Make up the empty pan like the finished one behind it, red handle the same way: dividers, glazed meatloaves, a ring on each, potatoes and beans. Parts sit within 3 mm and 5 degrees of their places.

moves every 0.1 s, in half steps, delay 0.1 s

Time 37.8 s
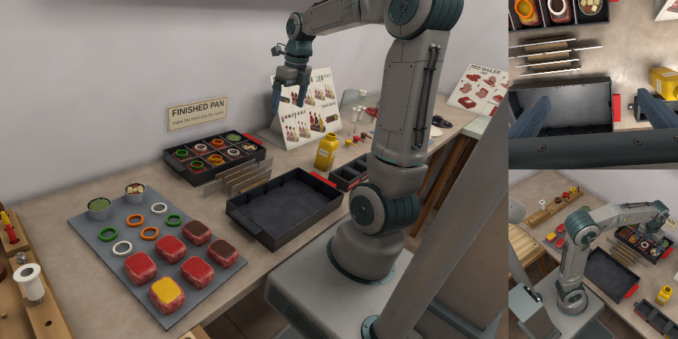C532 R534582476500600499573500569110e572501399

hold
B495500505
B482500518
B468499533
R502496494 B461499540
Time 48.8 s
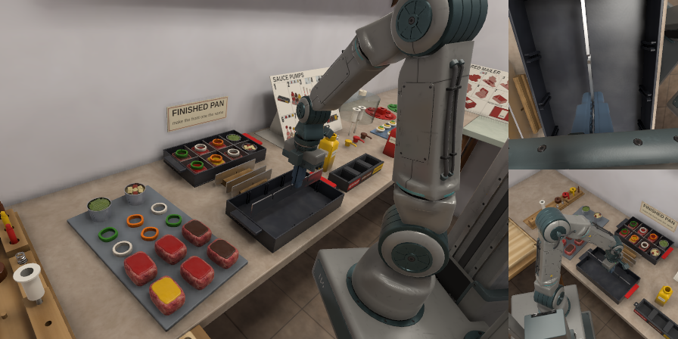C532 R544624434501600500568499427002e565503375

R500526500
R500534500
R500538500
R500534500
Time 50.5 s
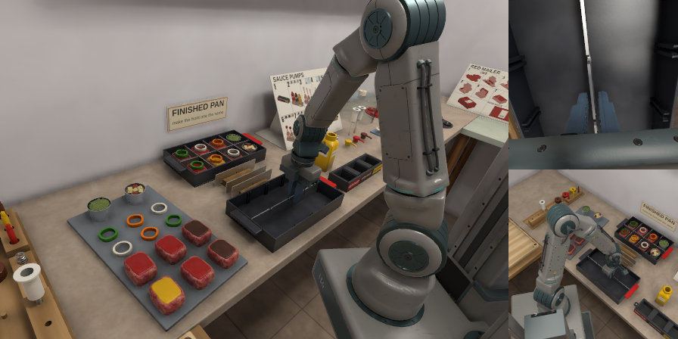C532 R545636433500600499568499427012e557507382

R500458498
R482450505500500500504
R449442516500498500500
R417450526
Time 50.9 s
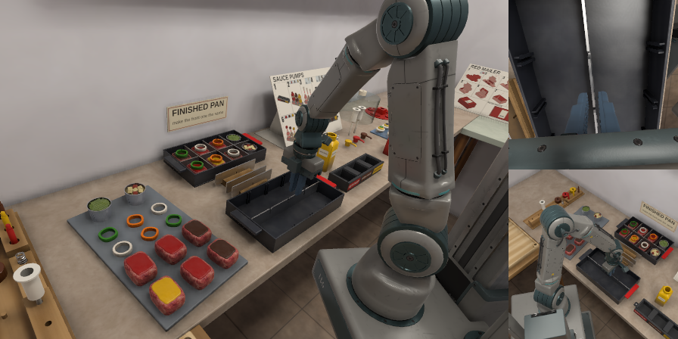C532 R544628434500600499568499427016e562504377

R398472531500498498500
R390492535
R388504537500498500500
R402516531e438534531
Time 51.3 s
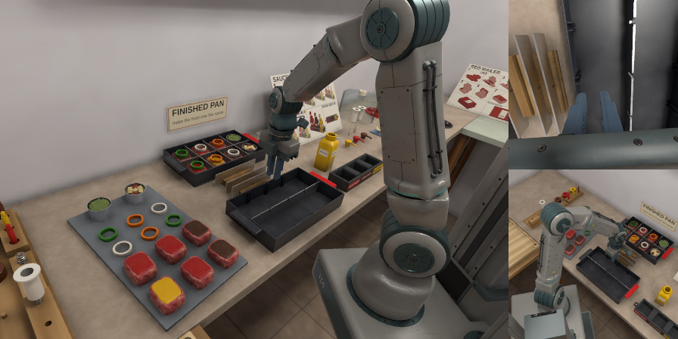C532 R524621440501600499569499428016e553507378

R425528524500498502500
R453528514500498502500
hold
R496502502
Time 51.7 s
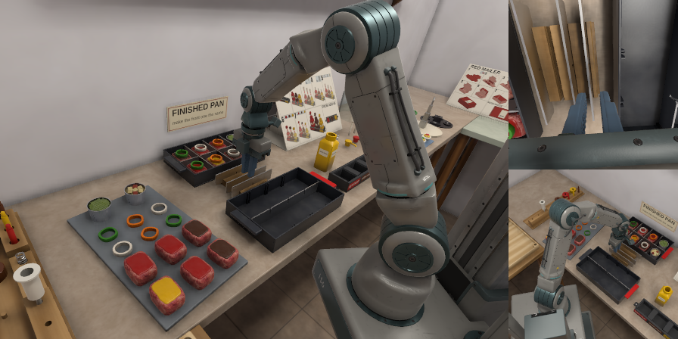C532 R508626445501600499570499429016e542514384

hold
hold
R502518500
R504534500
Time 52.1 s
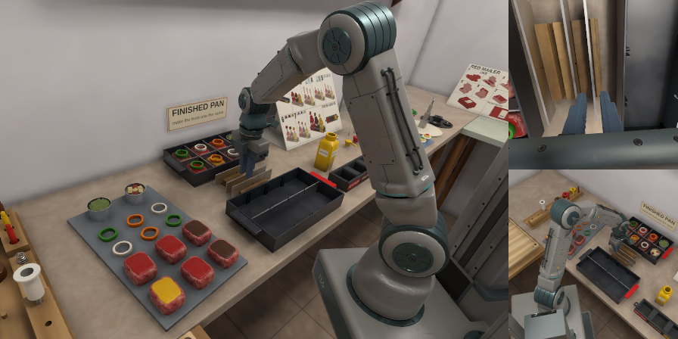C532 R507626445500600499570499429016e541514384

R502544500
R500540500
R500528498
R500514500
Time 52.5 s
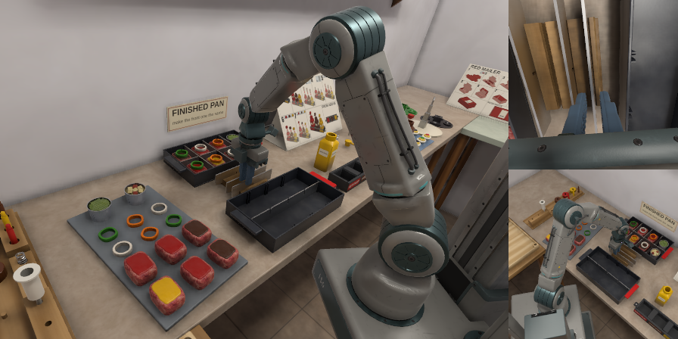C532 R508634445500600499570499429016e538517387

hold
hold
R500500500500500500484
hold
